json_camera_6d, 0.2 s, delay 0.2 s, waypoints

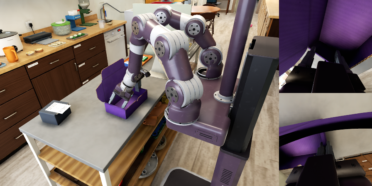R -8 -26 1196, 6 84 54, 53 -49 69, 8. L -130 67 1051, -46 75 47, 83 56 -9, 66. Base. Camera 673, -5 -84 -53
{"right": {"position": [-0.008, -0.026, 1.196], "rotation": [-0.848, -0.245, 0.470, 0.526, -0.491, 0.694], "gripper": 0.008}, "left": {"position": [-0.130, 0.067, 1.051], "rotation": [0.332, -0.349, 0.876, 0.826, 0.556, -0.091], "gripper": 0.066}, "base": [0.000, 0.000, 0.000]}

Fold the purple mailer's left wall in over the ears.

{"right": {"position": [-0.008, -0.026, 1.196], "rotation": [-0.848, -0.244, 0.471, 0.526, -0.494, 0.692], "gripper": 0.000}, "left": {"position": [-0.128, 0.063, 1.050], "rotation": [0.331, -0.348, 0.877, 0.832, 0.547, -0.097], "gripper": 0.066}, "base": [0.000, 0.000, 0.000]}
